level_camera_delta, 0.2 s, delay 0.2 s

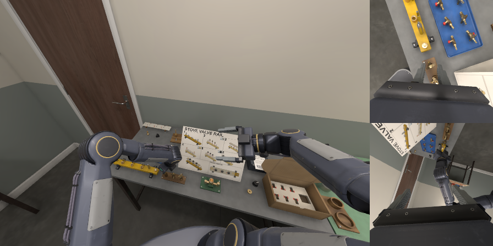R 145 382 340, -83 43 36, -21 36 -91, 110. L -122 697 423, -31 92 24, 62 0 79, 30. Base. Head -13 39. Camera 798, 0 62 78, 100 0 0

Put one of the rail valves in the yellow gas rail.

R500500500500500500500 L499505499 B500500500
